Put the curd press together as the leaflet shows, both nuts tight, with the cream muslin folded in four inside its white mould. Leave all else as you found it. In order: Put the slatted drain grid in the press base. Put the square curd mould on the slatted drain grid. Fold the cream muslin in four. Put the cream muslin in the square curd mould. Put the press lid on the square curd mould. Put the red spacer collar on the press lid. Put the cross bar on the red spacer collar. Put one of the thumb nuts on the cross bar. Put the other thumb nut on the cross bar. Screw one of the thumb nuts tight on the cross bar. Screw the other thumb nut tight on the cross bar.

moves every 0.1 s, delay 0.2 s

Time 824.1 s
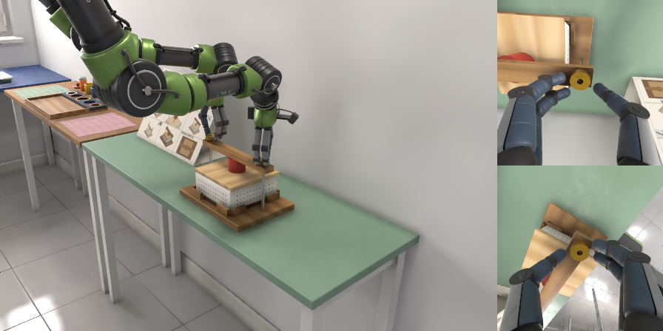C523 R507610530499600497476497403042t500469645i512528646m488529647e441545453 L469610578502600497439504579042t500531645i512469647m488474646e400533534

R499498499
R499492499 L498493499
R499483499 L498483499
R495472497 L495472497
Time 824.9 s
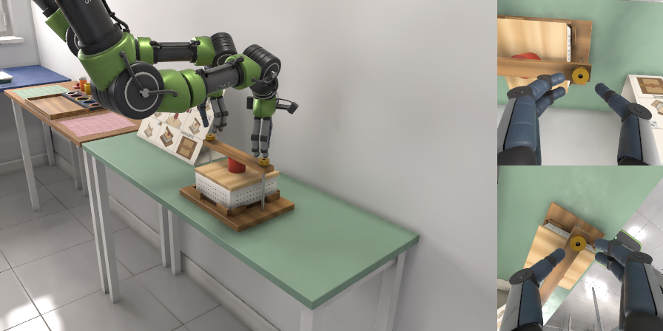C523 R504600528499600497476497403043t500469646i512529647m488530647e439547451 L467600577503600498439504579044t500531645i512469647m488471646e395537532

R456483465 L454483465
R458486466 L456486466
R464489471 L462489471
R474492479 L473492479
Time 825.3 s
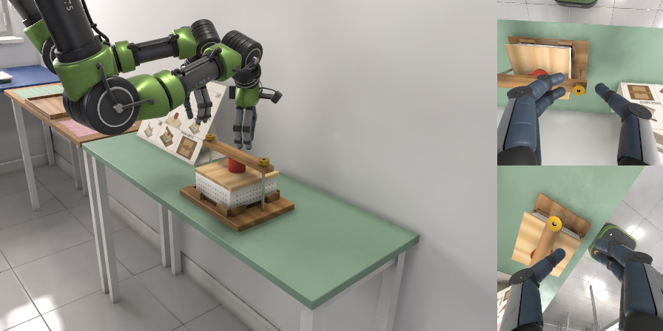C523 R490593517500600497476497403043t500469646i512529647m488530647e428551441 L452593566503600498439504579044t500531645i512469647m488471646e382545525

R484496488 L484496488
hold
hold
hold
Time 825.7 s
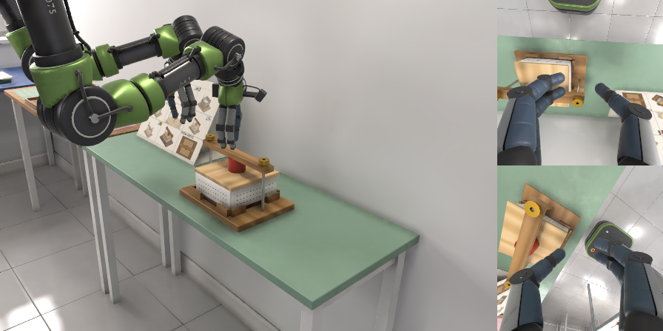C523 R485591513500600497475497403043t500469646i512529647m488530647e423553436 L447591562503600498439504579044t500531645i512469647m488471646e375548522

hold
hold
hold
hold
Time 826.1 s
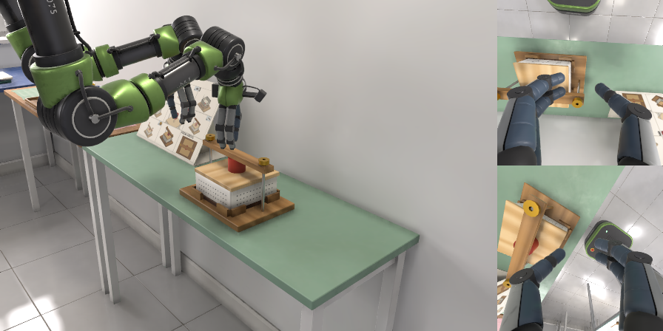C523 R485592513499600497476497403043t500469646i512529647m488530647e423553436 L447592562502600497439504579044t500531645i512469647m488471646e375548522

R499499499
L499500500
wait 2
R505502505500490500500t500502500i500499500m500499500 L504501504i500501499
R512504511500478500500t500505498i500496499m500497499 L511503509500501500500t500496499i500504499m500502500
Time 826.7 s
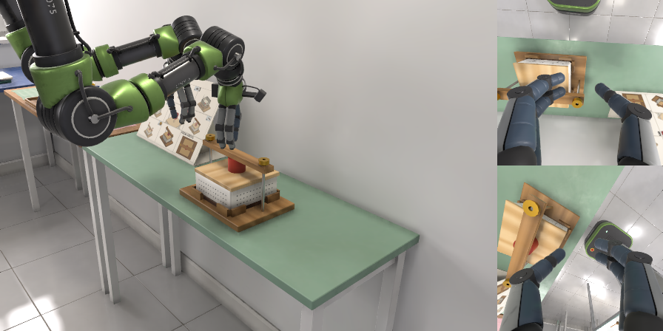C523 R485591512499600497476497403043t500469646i512529647m488530647e423553435 L447592562502600497439504579044t500531645i512469647m488471646e375548522

R523507520500462500500t500501500i500499500m500499500 L521507517500503500500t500498500i500502500m500501500
R531510527500450500500m500499500 L528510522500504500500t500495499i500504499m500503499
R536511531500442500500 L533511526500505500500t500501500i500500501m500499500
R538512533501439501500 L534512527500504500500t500501500m500500501
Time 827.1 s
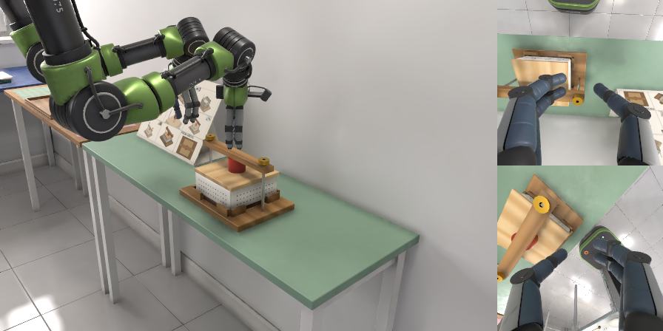C523 R491594517500600496508496400040t500471646i512528647m488528646e431551442 L452594566502600497440504580039t500528645i512472646m488472646e381546525

R535514531501442501500 L532514526500504500500
R531517528501448501500t500501500 L528517522501504499500
R521520519501462500500 L519521515t500500501
R511521511501477500500 L511523509
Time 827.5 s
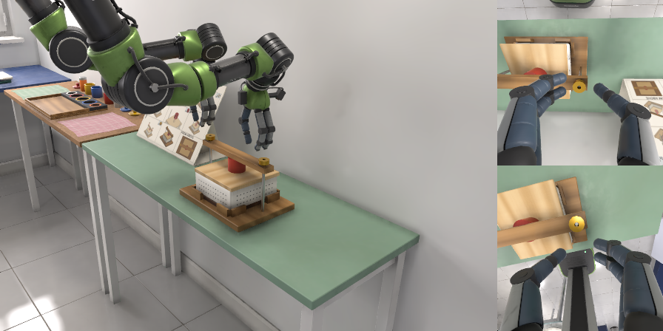C523 R503599528502600497566496425041t500470646i512528647m488528647e449541458 L463598574501600497444503583040t500529645i512472647m488472647e391540530

R503516504501489500500 L504518504i500500499
R500509501
hold
L499500499500500500500
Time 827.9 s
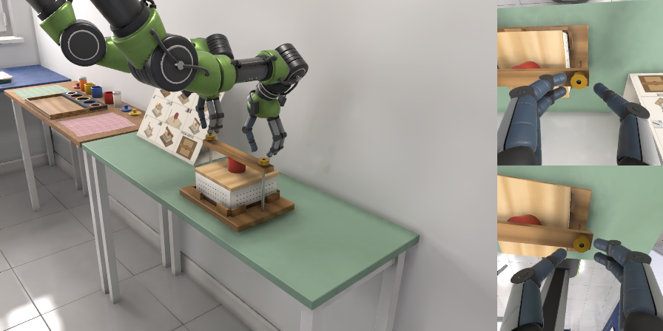C523 R506605531502600498580497440040t500471646i512528647m488528647e455535463 L466605577502600497445503584040t500529646i512472646m488472647e394538532

hold
hold
hold
hold
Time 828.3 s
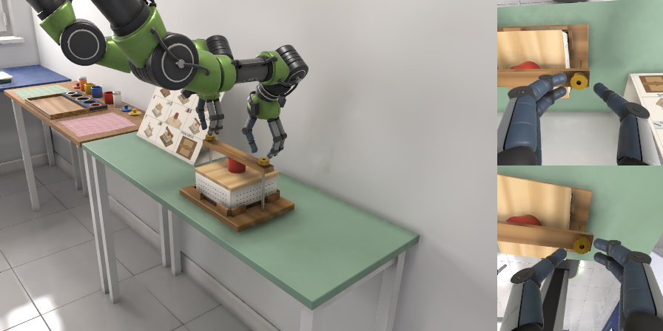C523 R506605531502600498580497440040t500471646i512528647m488528647e455535463 L466605577502600497445503584040t500529646i512472646m488472647e395537532

R499505498500500499500 L500504500
R500510497 L501509500
R500515497 L501514500500501500500
R500515498500500499500 L501514500
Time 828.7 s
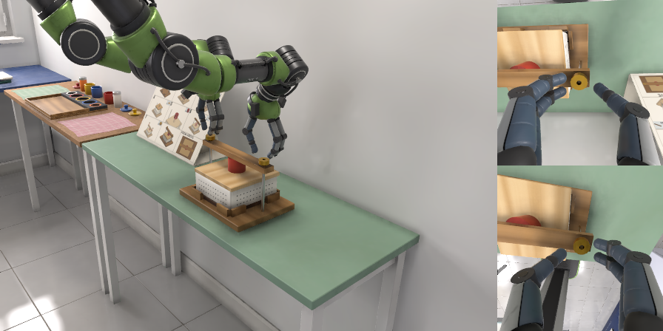C523 R506606530503600498580497440040t500471646i512528647m488528647e455535463 L466606577502600497445503584040t500529646i512472646m488472647e395537532

R500510499 L499511499
R499505499 L499505499
hold
hold
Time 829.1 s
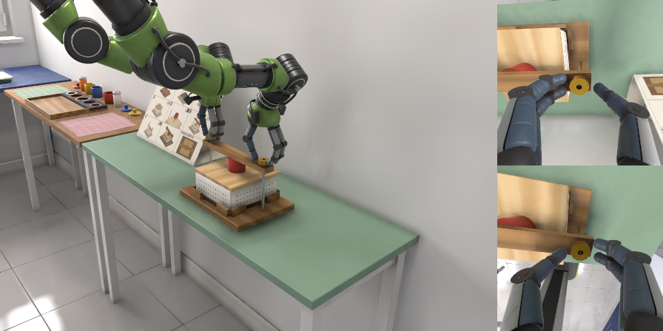C523 R506610530503600498580496440040t500471646i512528647m488528647e456535464 L467610577502600497446503584040t500529646i512472646m488472647e396536532

hold
hold
Rt500509500i500491500m500492500 L499500500t500491500i500508501m500509500
Rt500513500i500488500m500488500 L500500500t500487500i500511501m500513500
Ri500488500m500488500 Li500512500
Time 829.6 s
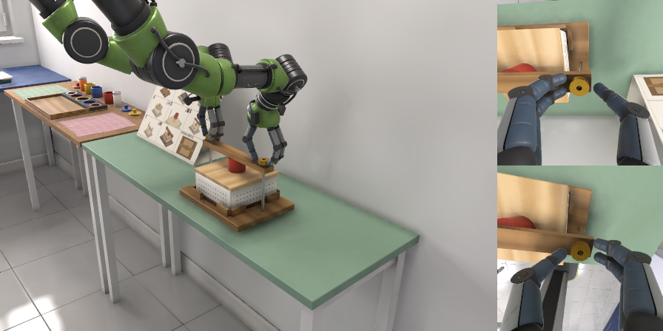C523 R506610530503600498580496440039t500471646i512528647m488528647e455535464 L467610577502600497446503584040t500529646i512472646m488472647e396536532

R499499499t500505498i500497499m500497499 Li500507499
R500499499500501501500t500512494i500493497m500493497 Lt500493497i500504498m500506497
Rt500520490i500488494m500487494 L500500500499500500500t500483492i500511495m500514494
Rt500523489i500485493m500484493 Lt500476488i500516493m500520491
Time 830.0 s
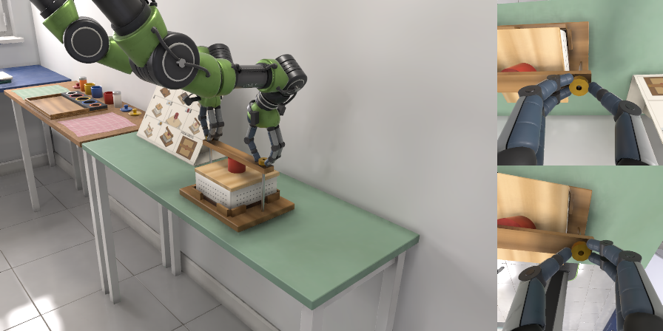C523 R506610530503600498580496440022t500479646i512519647m488520647e455535464 L467610577502600497446503584022t500520647i512482647m488480648e396536532

R500498499500501500500t500527486i500481491m500480491 L500499500499501499500t500478490i500515494m500519493
R500498498500504500500t500528485i500480491m500479491 L500498499500504499500t500477489i500517493m500520492
R500498498500508500500 L500498499501509499500t500477489m500521492
R500497498500512500500m500478491 L500498499501513500500i500518493
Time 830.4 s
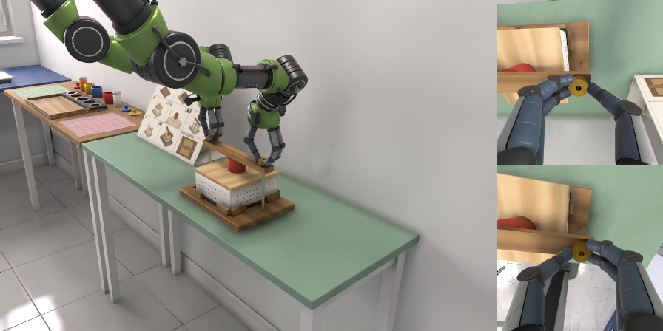C523 R506611530502600498579497439019t500482644i512517645m488518646e456535464 L467611577502600496446504584019t500518645i512483646m488481647e396536533

R500497499500516500500 L500498499501516500500
R500498499501516500500 L500498499500517500500
R500498499501515500500 L500498499500515500500
L501498499500511499500
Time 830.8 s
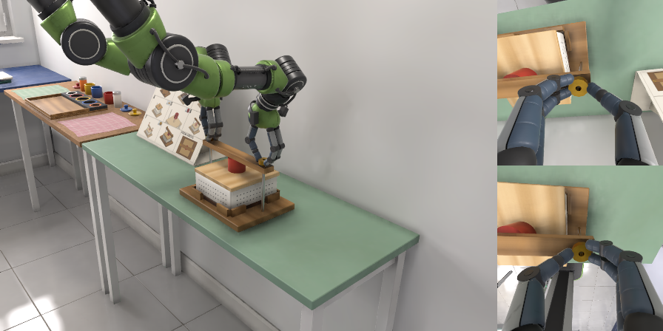C523 R506611530502600497571496430018t500482644i512516645m488519646e454536462 L467611577501600496457504590019t500518645i512483646m488481647e394538531

R499498498500506500500i500482492m500476489
hold
hold
L500498499
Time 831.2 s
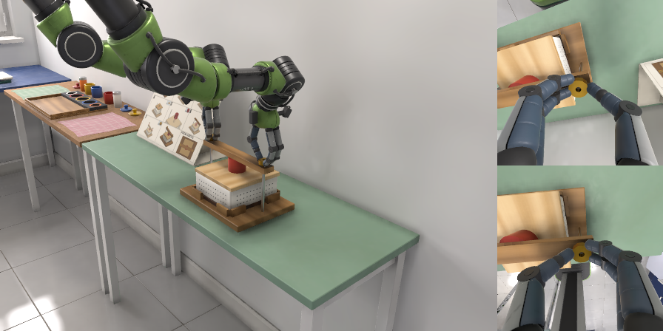C523 R506611530502600497564497423018t500483644i512515645m488520646e453537461 L467611577501600496467504594019t500518645i512483646m488481647e392539531

hold
R499498498500506499500 Li500516493
R500498498500514499500
R500498498500522500500
R500498498501527500500t500526487
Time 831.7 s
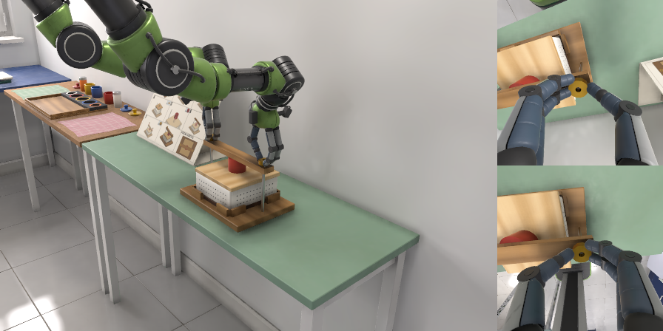C523 R506611530502600497561496421018t500483644i512515645m488520646e452538461 L467611577501600496467504594019t500518645i512483646m488481647e392539531

R500498498501524500500
hold
R500498499500509500500
R499498499500504500500
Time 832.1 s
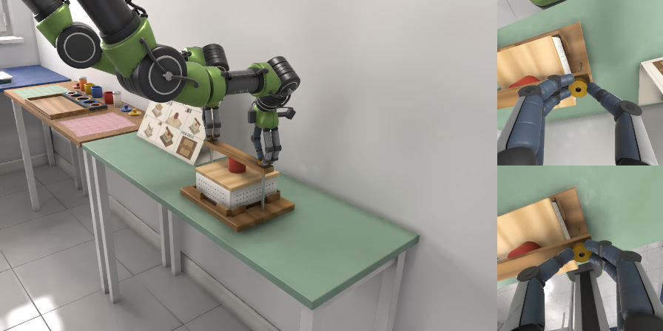C523 R507611530501600497540497408017t500483644i512515645m488520646e449541458 L467611577502600496467504594018t500518645i512483646m488481647e392539531

Li500516494m500522491
hold
R499498498500502500500
R500498498500509500500
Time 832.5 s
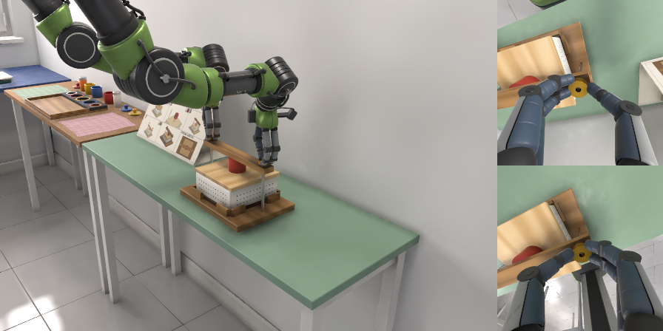C523 R507611530501600497536497407017t500483644i512515645m488520646e449541458 L467611577501600496467504594018t500518645i512483646m488481647e392539531

R500498498500516500500 L499498499
R500498499500523499500i500484493m500475488
R500498499500524499500 L499498500
R500498499500519499500
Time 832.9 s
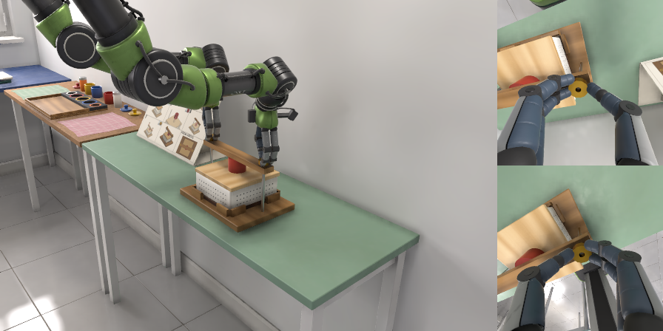C523 R507611530500600496525497403017t500483644i512515645m488520646e447542457 L467611577502600496467504594018t500518645i512483646m488481647e392539531

hold
hold
hold
hold
